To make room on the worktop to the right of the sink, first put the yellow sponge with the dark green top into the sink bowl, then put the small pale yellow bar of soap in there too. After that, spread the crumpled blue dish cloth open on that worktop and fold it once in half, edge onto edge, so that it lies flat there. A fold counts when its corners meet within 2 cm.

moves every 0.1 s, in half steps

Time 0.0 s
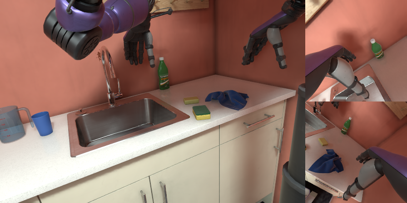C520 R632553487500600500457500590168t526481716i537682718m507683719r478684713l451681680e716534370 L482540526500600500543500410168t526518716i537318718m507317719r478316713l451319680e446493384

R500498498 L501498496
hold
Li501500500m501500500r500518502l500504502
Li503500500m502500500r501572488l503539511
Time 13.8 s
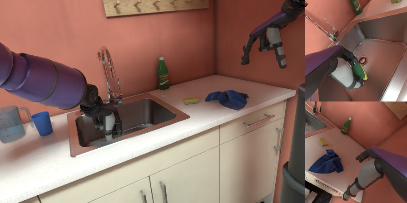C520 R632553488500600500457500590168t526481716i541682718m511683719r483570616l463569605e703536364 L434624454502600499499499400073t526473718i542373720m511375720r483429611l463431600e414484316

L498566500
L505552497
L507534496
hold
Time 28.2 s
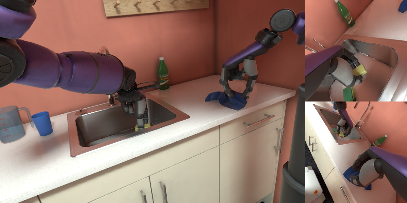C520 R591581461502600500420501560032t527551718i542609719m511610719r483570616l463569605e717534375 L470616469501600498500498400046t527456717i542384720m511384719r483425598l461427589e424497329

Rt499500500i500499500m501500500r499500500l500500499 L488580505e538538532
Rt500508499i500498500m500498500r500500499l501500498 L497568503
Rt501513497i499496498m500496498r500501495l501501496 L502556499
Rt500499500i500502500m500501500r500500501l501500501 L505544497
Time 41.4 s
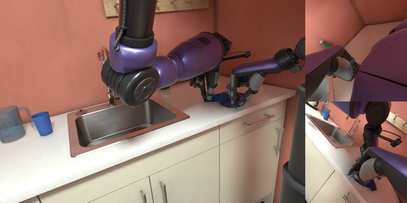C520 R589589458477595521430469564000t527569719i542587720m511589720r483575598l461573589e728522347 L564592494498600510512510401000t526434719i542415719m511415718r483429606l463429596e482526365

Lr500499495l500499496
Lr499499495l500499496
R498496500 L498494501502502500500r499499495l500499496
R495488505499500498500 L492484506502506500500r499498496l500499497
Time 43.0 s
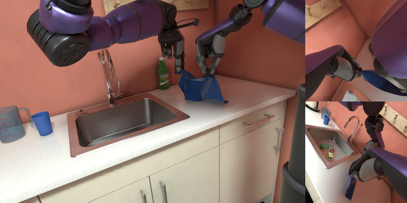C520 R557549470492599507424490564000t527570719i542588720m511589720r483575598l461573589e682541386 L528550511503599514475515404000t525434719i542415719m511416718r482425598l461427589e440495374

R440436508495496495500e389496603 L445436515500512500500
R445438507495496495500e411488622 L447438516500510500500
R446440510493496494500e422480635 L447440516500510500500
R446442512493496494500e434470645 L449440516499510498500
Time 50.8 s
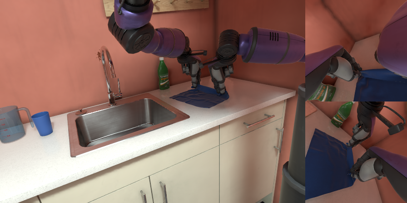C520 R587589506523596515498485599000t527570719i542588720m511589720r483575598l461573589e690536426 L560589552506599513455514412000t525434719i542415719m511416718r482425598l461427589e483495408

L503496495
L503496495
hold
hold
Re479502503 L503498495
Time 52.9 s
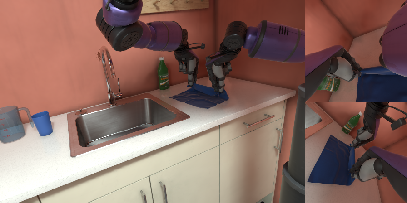C520 R581583497518597514477490597000t527570719i542588720m511589720r483575598l461573589e691539412 L551583542497600503454501411000t525434719i542415719m511416718r482425598l461427589e474492407

R466480455489468503500e506494526 L453480449481502512500
R461490456489470503500e501494529 L452490453483502512500
R458496459491470504500 L451500455483502510500
R456504461493472504500 L453508458486504509500e489480510
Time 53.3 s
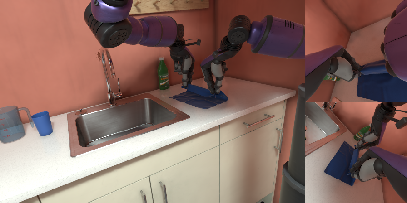C520 R572582488514598511455496589000t527570719i542588720m511589720r483575598l461573589e694538415 L540582532490599494454490412000t525434719i542415719m511416718r482425598l461427589e466488405

R454508462493472504500e483500510 L450510459490504508500e486484505
R452512462493472504500e480502507 L452512462490502506500e487490501
R452512462493472504500 L452514462490502506500
R456512463493474504500 L454516462492502506500
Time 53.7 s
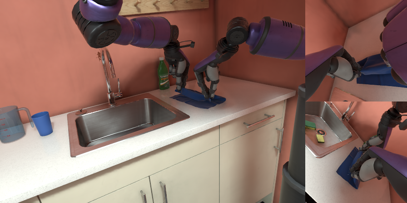C520 R562585480511599509438500579000t527570719i542588720m511589720r483575598l461573589e692539416 L530584524485598491452485413000t525434719i542415719m511416718r482425598l461427589e459487401

R459512467493476504500 L457514465
R469516474495482505500 L466518471498500500500
R479518483497490503500 L478518480502502492500
R490518489499496504500 L487520487504502491500
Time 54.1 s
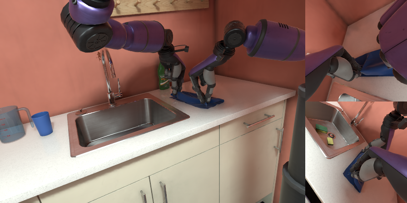C520 R555588476510599507430502571000t527570719i542588720m511589720r483575598l461573589e691538419 L523588519488599492451487414000t525434719i542415719m511416718r482425598l461427589e453489395

R497516495 L494516492507500489500
R499514496 L496512493506498491500
R501510496 L496510493504498493500
R499506496 L499506494503500495500
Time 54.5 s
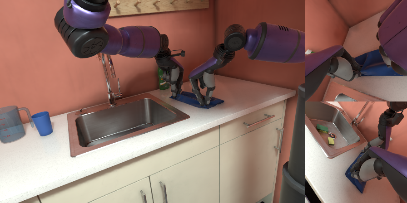C520 R555591475508599507430501571000t527570719i542588720m511589720r483575598l461573589e692538417 L523591519494600496451493413000t525434719i542415719m511416718r482425598l461427589e450492389

R500502498
hold
hold
R497498495 L502498499
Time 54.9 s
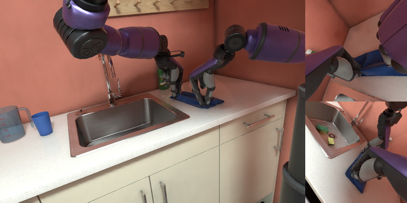C520 R555592475508599507430501571000t527570719i542588720m511589720r483575598l461573589e692538417 L523591519495600496451494413000t525434719i542415719m511416718r482425598l461427589e449493388

R490498491
R486498488 L502498500
R488498489
R494498492 L502498499
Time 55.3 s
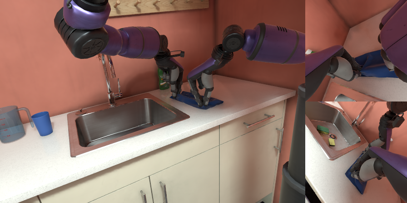C520 R552591474508599507430501571000t527570719i542588720m511589720r483575598l461573589e689539416 L523591519495600496451494413000t525434719i542415719m511416718r482425598l461427589e450493388

hold
hold
hold
hold
R500488498
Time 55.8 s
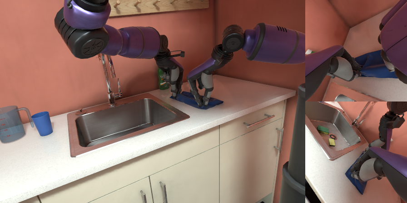C520 R552591473508599507430501571000t527570719i542588720m511589720r483575598l461573589e689539416 L523591519495600496451494413000t525434719i542415719m511416718r482425598l461427589e450493388

R502476499
R504462501
R504458499e480494530
R492472490
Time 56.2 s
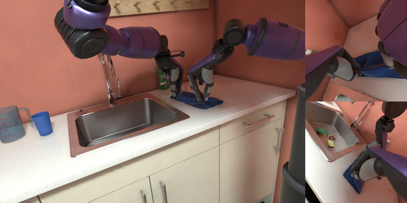C520 R553585474507599507430500571000t527570719i542588720m511589720r483575598l461573589e689538418 L523591519495600496451494413000t525434719i542415719m511416718r482425598l461427589e450493388

R479494483
R481522483
R494536492
R502538499
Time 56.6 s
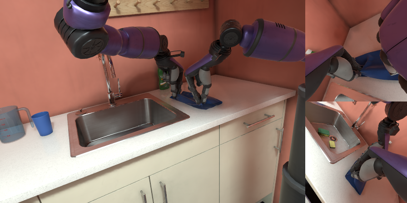C520 R549588471509599507430501571000t527570719i542588720m511589720r483575598l461573589e686539417 L523591519495600496451494413000t525434719i542415719m511416718r482425598l461427589e450493388

R506526501
R504514499
R501504496
hold
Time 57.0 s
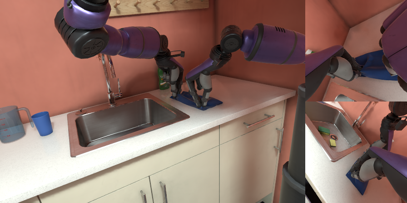C520 R550592472508599507430501571000t527570719i542588720m511589720r483575598l461573589e687539416 L523591519495600496451494413000t525434719i542415719m511416718r482425598l461427589e450493388

hold
hold
hold
Rt502525491 Lt503474491i498504498m499507496r500499500
Rt501517494i497496498m499495496r500499503l501499503 Lt502485494i500496501m500497499r500501503l501501503
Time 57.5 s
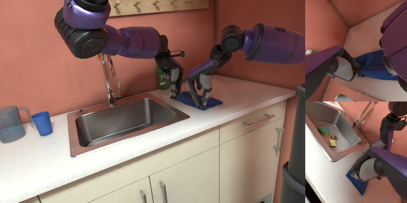C520 R550591472508599507430501571000t527570719i542588720m511589720r483575598l461573589e687539416 L523591519495600496451494413000t525434719i541414719m511416718r482425598l461427589e450493388

Rt500500497i499508499m500508498r500498506l501498506 Lt501505498i501483501m500483500r500503511l501502506
Rt500489499i500515501m500516500r500496514l502494510 Lt501519499i501478500m500475501r500503509l502505510
Rt500486500i500517500m500516501r500498508l501497511 Lt501526501i500474500m500479501r500503513l501503511
Rt500487501i500513500m500511501 Lt500518501i499484500m500481502
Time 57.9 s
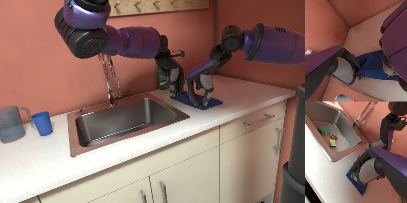C520 R550591472508599507430501571014t527562717i542602720m511603719r483571610l462568599e687539416 L523591519495600496451494413030t526449717i542393720m511392718r483429610l463432599e450493388

Rt500495501i500505499m500503500r500500504l501501505 Lt500506500i499489500m500489501l501500503
Rt500499501r500498505 Lm500494501r500500502l501500502
Rt500501500i500499500r500500504
Rr500500503
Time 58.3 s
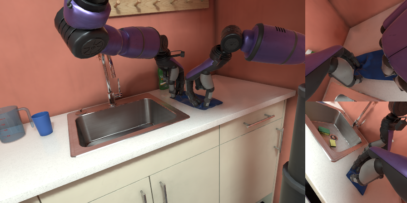C520 R550591472508599507430501571023t526558718i542606719m511606719r483571614l463569604e687539416 L523591519495600496451494413047t526455717i541382720m511382719r483430616l463432604e450493388

hold
R503498497l500499500
R503498495
R504498491
R502496490
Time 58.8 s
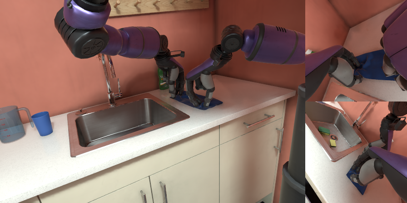C520 R550591471508599507430501571022t526558717i542606719m511606719r483571616l463568605e688539415 L523591519495600496451494413047t526455717i541382720m511382719r483430616l463432604e450493388

R502482492
R503464495 L501496496
R505442497498504500500e478494538 L501482496
R509428498498510501500e479488561 L501464496
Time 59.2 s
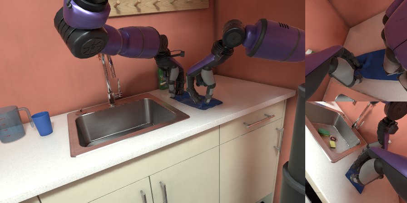C520 R551584470507600507430500572022t526558717i542606719m511606719r483571616l463568605e688539416 L523590519495600496451494413047t526455717i541382720m511382719r483430616l463432604e450493388

R516432502497520503500e475492543 L496440493500498500500
R523446499495530503500e469500507 L487426485500494500500
R523454497493534504500 L473418469500488498500
R521454497495532503500 L456422452501480496500
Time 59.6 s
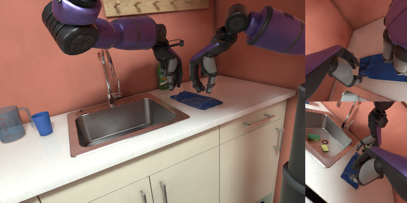C520 R554572471502600503446499584022t526558717i542606719m511606719r483571616l463568605e686539416 L520576517495600499456497411047t526455717i541382720m511382719r483430616l463432604e442489384

R521458497498530501500 L451432449499478494500e454484460
R519464498498526501500 L454442452499482494500e460482468
R515472499498520501500 L467456465497486497500
R513482499499514498500 L479472474494490499500
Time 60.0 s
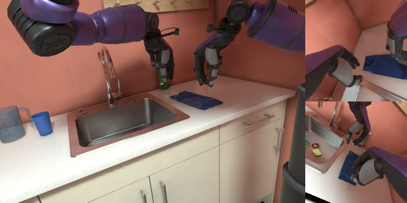C520 R558564470499600500463499593022t526558717i542606719m511606719r483571616l463568605e682540410 L510562508500600502469502405047t526455717i541382720m511382719r483430616l463432604e431487372

R507490498 L491488487
R502496499500502498500 L497496495496500501500
hold
hold
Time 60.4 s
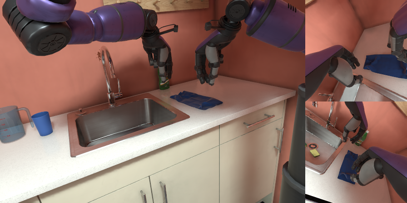C520 R559563471499600500466500594022t526558717i542606719m511606719r483571616l463568605e680540409 L509561506500600500471500404047t526455717i541382720m511382719r483430616l463432604e430486371

R505488495t500495500i500504500m500504500 L502490490t500504501i500496500m500496500
R510476492t500487500i500513500m500513500 L502480484t500512501i500487500m500487500
R515458487t500484500i500516500m500516500 L500468475t500514500i500486500m500486500
R522450485 L500460467m500490500
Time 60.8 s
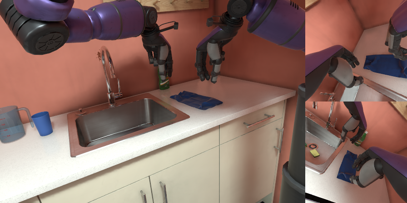C520 R560558470499600500466499594045t526547718i541618719m511618719r483571616l463568605e680540409 L509557504500600500471500404068t526465718i541371720m511371720r483430616l463432604e429485370

R524444485t500494500e475496527 L499456463
R524446487e472496530 L500456465
R519456490e469496527 L498466473
R512470493e470496524 L500476482
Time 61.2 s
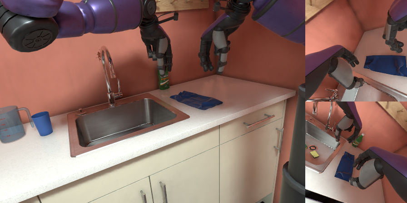C520 R565547467498600501466499594055t526541717i542623719m511623719r483571616l463568605e679540411 L508548497500600501471501404076t526469717i541367720m511367720r483430616l463432604e425483366

R505486495e474496521 L500488490
hold
hold
hold
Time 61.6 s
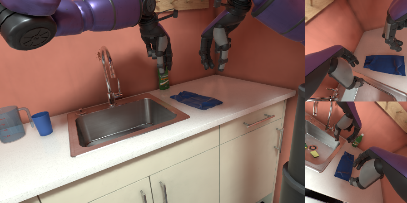C520 R566545467499600500466499594055t526541717i542623719m511623719r483571616l463568605e678540412 L508547496500600500471500404076t526469717i541367720m511367720r483430616l463432604e424482366

R503498497
R503498497
hold
hold
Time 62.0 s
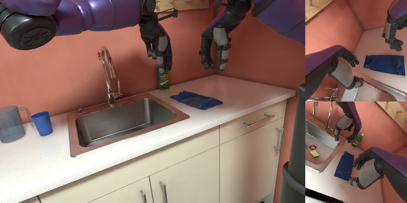C520 R566545467499600500466500594055t526541717i542623719m511623719r483571616l463568605e677540412 L508547496500600500471500404076t526469717i541367720m511367720r483430616l463432604e424482366

hold
hold
hold
hold
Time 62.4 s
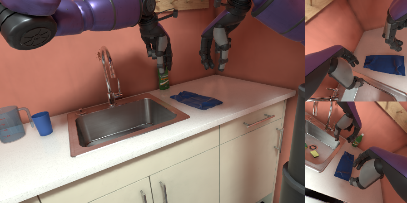C520 R566545467499600500466500594055t526541717i542623719m511623719r483571616l463568605e677540412 L508547496500600500471500404076t526469717i541367720m511367720r483430616l463432604e424482366

hold
